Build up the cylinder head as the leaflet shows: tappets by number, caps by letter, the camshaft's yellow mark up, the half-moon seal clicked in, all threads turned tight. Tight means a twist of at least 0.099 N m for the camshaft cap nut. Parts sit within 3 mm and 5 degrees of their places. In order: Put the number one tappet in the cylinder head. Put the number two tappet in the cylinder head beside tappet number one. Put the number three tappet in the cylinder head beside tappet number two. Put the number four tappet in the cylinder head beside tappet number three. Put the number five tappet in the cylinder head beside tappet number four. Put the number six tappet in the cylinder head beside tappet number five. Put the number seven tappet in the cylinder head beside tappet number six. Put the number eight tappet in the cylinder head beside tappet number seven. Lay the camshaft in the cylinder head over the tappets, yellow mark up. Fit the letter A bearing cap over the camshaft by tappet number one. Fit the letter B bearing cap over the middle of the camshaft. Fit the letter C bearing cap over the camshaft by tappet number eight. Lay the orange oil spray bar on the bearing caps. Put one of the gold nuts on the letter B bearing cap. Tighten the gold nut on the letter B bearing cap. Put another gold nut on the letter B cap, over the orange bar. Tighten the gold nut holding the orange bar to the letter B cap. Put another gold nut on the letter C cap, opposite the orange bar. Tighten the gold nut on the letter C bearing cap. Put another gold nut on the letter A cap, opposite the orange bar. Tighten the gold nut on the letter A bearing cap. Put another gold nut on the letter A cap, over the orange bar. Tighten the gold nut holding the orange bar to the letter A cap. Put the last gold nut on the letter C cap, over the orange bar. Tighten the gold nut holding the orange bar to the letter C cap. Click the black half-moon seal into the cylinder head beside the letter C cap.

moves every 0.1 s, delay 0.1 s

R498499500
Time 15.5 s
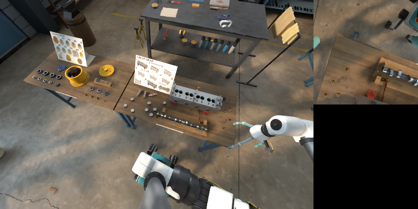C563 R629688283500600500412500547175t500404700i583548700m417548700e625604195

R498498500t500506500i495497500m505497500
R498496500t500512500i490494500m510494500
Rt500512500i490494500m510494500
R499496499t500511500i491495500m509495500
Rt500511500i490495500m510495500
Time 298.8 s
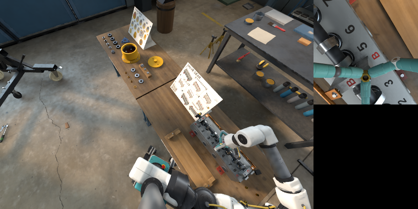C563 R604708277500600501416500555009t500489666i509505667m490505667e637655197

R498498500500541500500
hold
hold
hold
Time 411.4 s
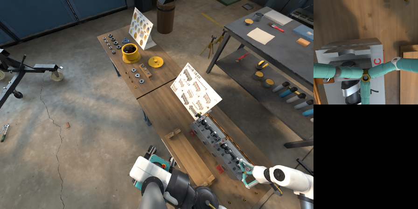C563 R632711236500600500402500517009t500490666i509506667m490505666e613645150

R498499500500576500500
R498499500499576500500e500498501
R498499500499576500500
R499499500499572500500
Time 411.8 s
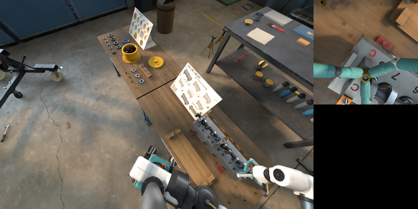C563 R631711236500600500449500586009t500489666i509506667m490505666e613644150

R499499500500553500500
hold
hold
R498498500500503500500t500504498i494495495m508498496
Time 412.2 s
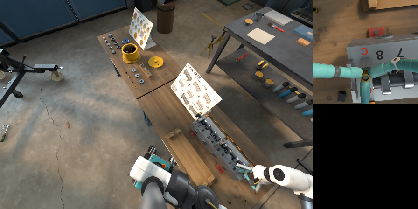C563 R632711236500600500512500599009t500489666i509506667m490505666e613643150

Rt500503499i495496496m506499497
hold
hold
R499498500500494500500t500502499i497498498m503499498
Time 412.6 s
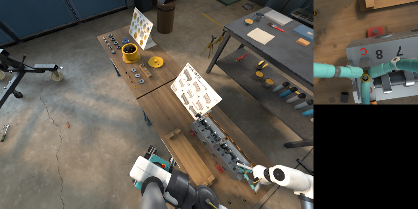C563 R631711236500600500514500599009t500489666i509505666m490505667e613643150

R499497500500486500500t500500499i500500501m500499500e500504500
R499497500500466500500t500499500i501500500m499500500
R499497500500447500500t500498500i502501500m499501500
R498498500500432500500t500498500i502501499m498502500e499503497
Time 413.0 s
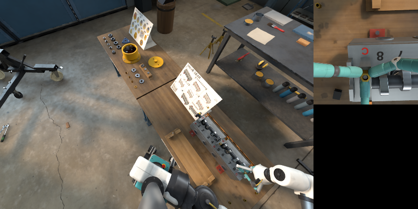C563 R632711236500600500493500600012t500488667i510506667m489505667e613643150

R498498500500426500500t500497500i503501500m498502500
R498499500500424500500i502501500m498501500
R499499500501424500500m499501500e498503497
R499499500501424500500i501501500m499501500
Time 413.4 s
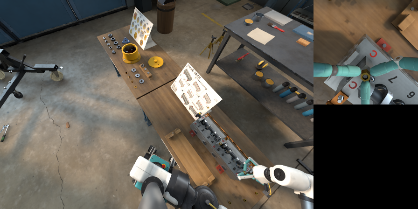C563 R631711236500600500423500563018t500484667i513507667m487507667e613644150

R499498500501424500500
R498498499500424499500t500499501e499504499
R498498500500424499500i501500501
R498499500500424499500
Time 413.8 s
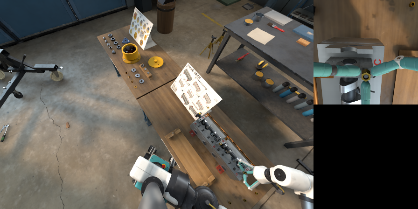C563 R632710236500600500401500484019t500484667i514508667m486508667e613645150

R499499500500423500500e499503497
R498499500500423500500
R499498500500423500500
R498499499500424500500e499503499
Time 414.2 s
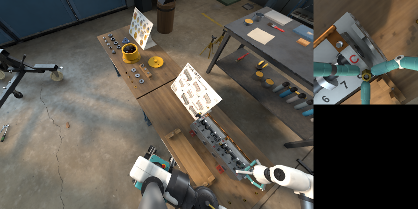C563 R632711236500600500448500415020t500483668i514508668m486508667e614646150

R499498499500424500500
R498499499501424500500
R499499500501424500500e498503498
R498499500500424500500
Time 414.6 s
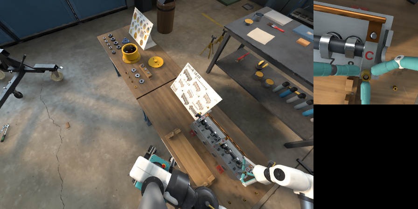C563 R632711236500600500530500405020t500483668i514508668m486508667e614647150

R499498500500424500500
R499498500500424500500e499503498
R499498500500423500500
R498499500500423500500
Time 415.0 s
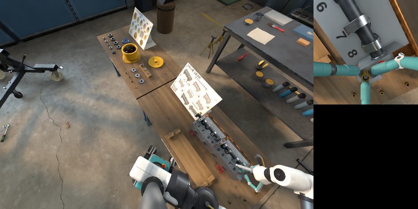C563 R632710236500600500592500460020t500483668i514508668m486508667e614647150

R498499500500427500500e499503498
R498499500500448500500
R499498499500471500500
R499498499500489500500
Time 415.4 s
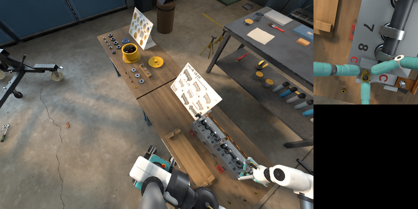C563 R632711236500600500595500532020t500483668i514508668m486508667e614648150

hold
R498499500
hold
R498499500500503500500t500505500i495498500m504498501
R498500500500509500500
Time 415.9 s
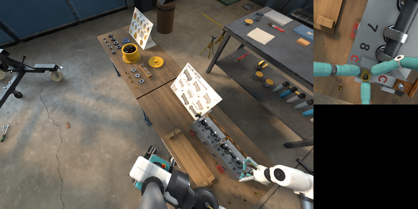C563 R632711236500600500593500537020t500483668i514508668m486508667e614648150

R499500500500524500500t500505500i495497500
R499500499500545500500t500505500i496497500
R499499500500563500500t500501499i498499499m502499499e498498498
R499499500500574500500t500504497i495498497m505496497
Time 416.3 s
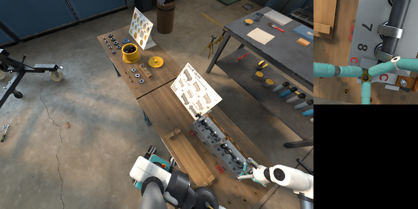C563 R632711236500600500597500523011t500488668i510506668m489507668e614648150

R499499500500578500500t500506495i492496494m508494494e498499498
R498499499500579500500t500508495i490495494m510494494
R498498500500580499500e498501497
R498498500500579499500
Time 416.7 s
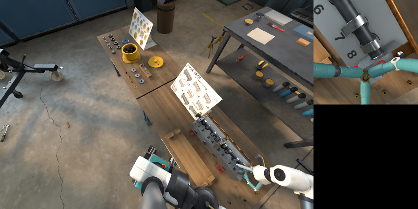C563 R632711236499600500578500437009t500490666i509506667m490505667e613647150

R498498500500579500500
R498498500500579500500t500506497
R498498500500580500500e498499497
R498498500499580500500
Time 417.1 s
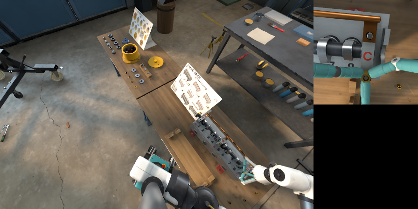C563 R632711236500600500500500400009t500490666i509506667m490505667e613646150

R498498500500579500500
R498498500500579500500
R498498500500579500500e498498499
R498498500499580500500
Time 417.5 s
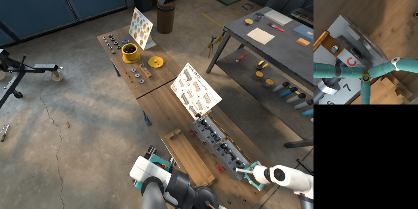C563 R631711236500600500423500437009t500490666i509506667m490505667e613645150

R498498501499566500500
R498498501500543500500
hold
hold
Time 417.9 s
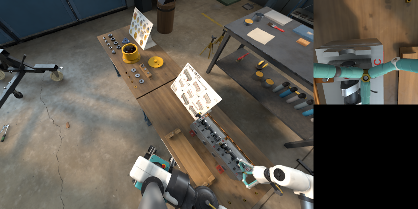C563 R631711236499600500400499503009t500490666i509506667m490505667e613645150

hold
hold
R498498500499502499500t500508495i488493492m512495493
R498498500499506499500t500515490i481488486m519491487
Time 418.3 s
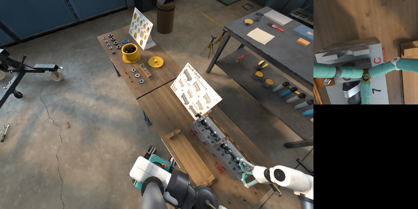C563 R631711236499600501401499514009t500490667i509506667m490505667e613644150

R498498501499512500500t500519487i476486481m524488483
R498498501500518500500t500519487i476485481
R498497501500522500500m525488483e499501498
R498497501500524499500m525489483
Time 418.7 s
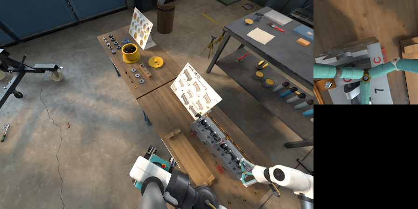C563 R631711236499600500403499525008t500491666i509506667m490505667e613644150

R498497501500524499500
R498497500500525499500
R498497500500525500500
R498497501499525500500
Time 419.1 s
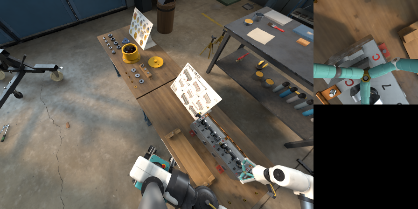C563 R631711236500600501413500550008t500491666i509506667m490505667e612644150

R498497501499525500500e501503500
R498497501499524499500
R498497501500524499500
R498497500500524500500
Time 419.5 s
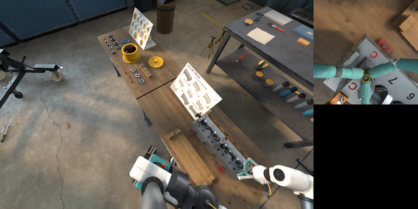C563 R631711236499600500431499572008t500491666i509506667m490505667e613644150

R498497500500525500500
R498497500499525500500
R498497501499525499500t500518488i476484480m526490482
R498497501499525500500
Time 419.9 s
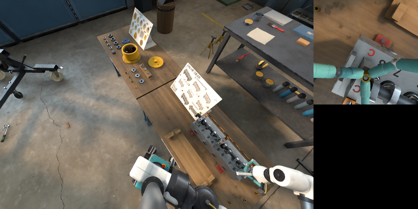C563 R631711236499600501453499588008t500491666i509506667m490505667e612644150

R498497501499525500500
R498497500500525500500
R498497500499525499500e499500498
R498497500500523499500
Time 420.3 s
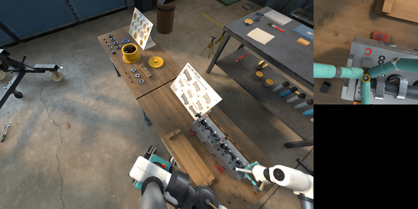C563 R631711237499600500476500597008t500490666i509506667m490505667e612643150

R498497500499517500500
hold
hold
hold
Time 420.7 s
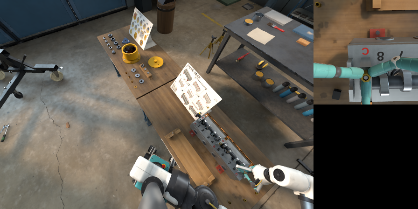C563 R631711236500600500500500600009t500490666i510505667m491506667e612643150

hold
Rt500514492i479489486m520491488
Rt500505497i492496496m507497496
Rt500499500i500500501m500500501
Ri501500500m499500500
Rt500498500i502501500m498501500
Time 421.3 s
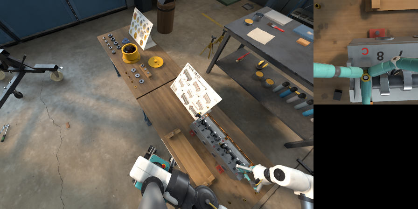C563 R631711236499600500502500600010t500488666i510505668m490506668e612643150

Rt500498499i502501499m498501499
Rt500495499i505503499m495503499
R499499500t500493500i505504500m495503500
Rt500495501
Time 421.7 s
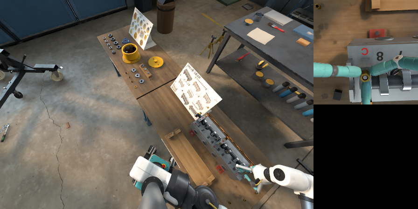C563 R631711236499600500501500600019t500484666i514507667m486508667e613643150

hold
R499497499t500500501
R498486499m499500500
R497475494500499499500
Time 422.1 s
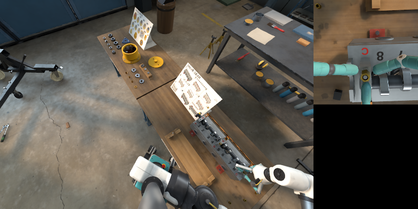C563 R631711236499600500501500600025t500481667i517509667m484510667e613643150

R493473477500491499500e481499480
R490480458500480500500e463497464
R487497448500464500500e452499457
R488511449500451500500e451502460
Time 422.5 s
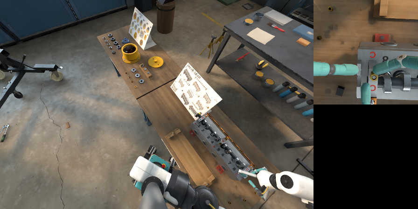C563 R630704228500600500489500599026t500481667i517509667m483510667e608643145

R490521458500443500500e457506468
R492526465500439500500e461506473
R492528469500437500500e466508479
R493528472500437500500e469509481
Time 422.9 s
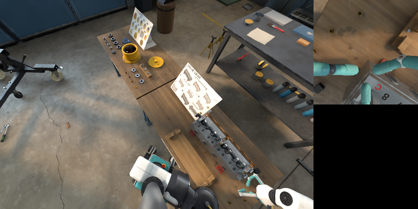C563 R627710215500600500433500574026t500481667i517509667m483510667e594644134

R493528475499437500500e473509484
R494528476500437500500e473510485
R494528476500437500500e474508487
R494529476500437499500e473507488
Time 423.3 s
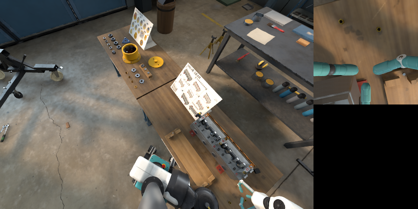C563 R625719207500600500402500521026t500481667i517509667m483510667e584646128

R493530475500437499500e473506489
R493533474500437499500e471505489
R493536471500437500500e471505490
R492540469499440500500e473504491
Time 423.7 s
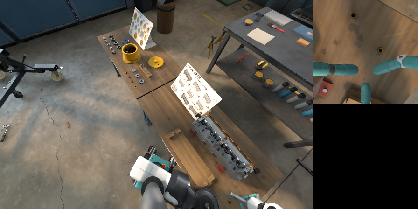C563 R623731198500600500416500445026t500481667i517509667m483510667e575648125

R494541474499454500500e479506492
R495540482500471499500e487509496
R497528490500486499500
R498515496
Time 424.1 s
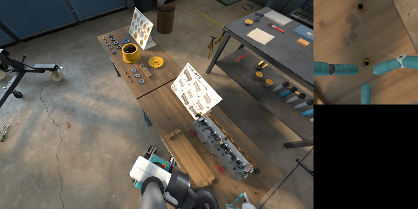C563 R622744190500600500452500412026t500481667i517509667m483510667e568650122

R499504500500498500500
hold
hold
hold
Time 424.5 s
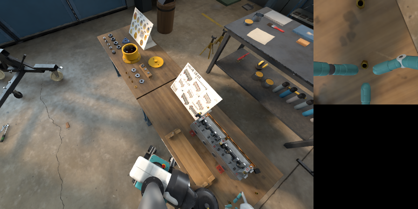C563 R621746189500600500455500411026t500481667i517509667m483510667e567651122

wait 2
R500498502
hold
R500499502
hold
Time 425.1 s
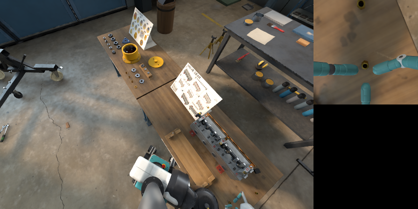C563 R621746189500600500455500411026t500481667i517509667m483510667e567651122

hold
R499510501500508500500e509491503
R498522501500516500500e513491504
R498530501500521500500e520487507
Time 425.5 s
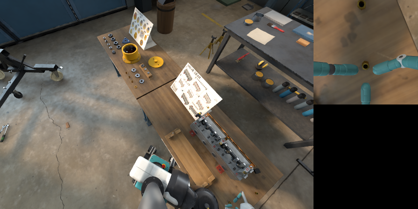C563 R622747190500600500454500411026t500481667i517509667m483510667e568650122

R499530501500521500500e520490507
R499520501500515500500e516492506
hold
hold
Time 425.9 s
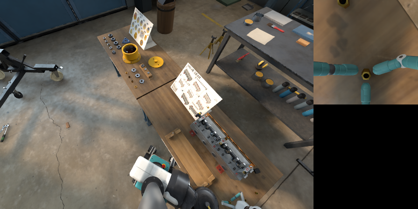C563 R621756190500600500435500424026t500481667i517509667m483510667e574646124

hold
hold
Rt500502500i498499500m502499500
Rt500505500i496498500m504497500
Ri496498500
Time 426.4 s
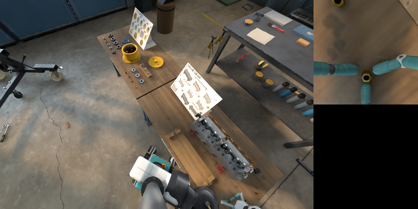C563 R621757190500600500433500426026t500481667i517509667m483510667e574646124

Rt500505500i496498500m504498500
Rt500505500i496498500m504498500
Rt500505500i496498500m504498500
Rt500505500i496498500m504498500
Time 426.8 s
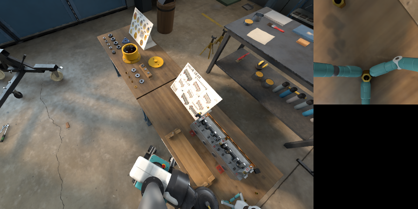C563 R621757190500600500433500426013t500488667i511507667m488507667e574646124

Rt500501499i498499499m502499499
Rt500503497i495497496m505497496
R499500500t500506495i491495494m509495494
R499497500t500507495i491495494
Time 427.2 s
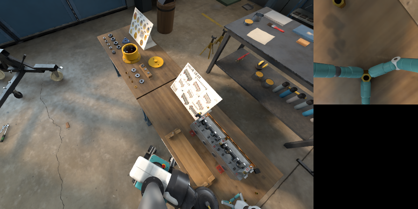C563 R621757190500600500433500426009t500490667i510506667m490506667e574646124

R499486501
R498471503t500506497
R494457515500498500500e497489500
R489449530500494500500e506491503
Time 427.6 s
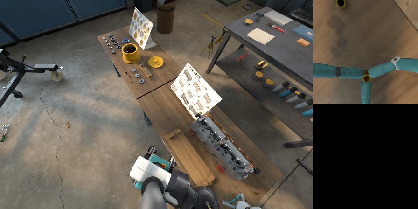C563 R621752190500600500433500426008t500491666i509506667m490506667e573644124

R483450550500481500500e525495510
R479455564499467500500e545498518
R476459572499452500500e559502526
R475461574500444501500e567506535
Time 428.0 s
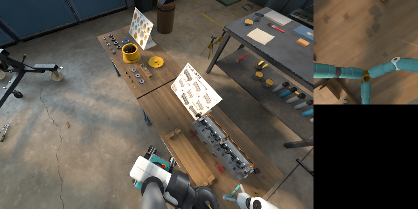C563 R617737206501600500452500412008t500491666i509506667m490506667e579642126

R475463571500439501500e568509540
R476465568500437501500e569512548
R477467565500436500500e566512553
R478469562500436500500e563515560
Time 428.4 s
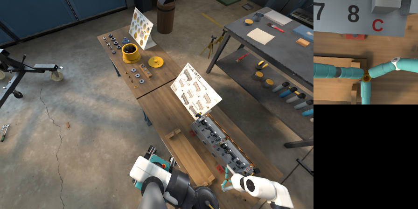C563 R609725229500600500518499402008t500491666i509506667m490506667e601644139

R479470559500436500500
R480470558500436501500
R480471557500436501500
R479472557500436501500
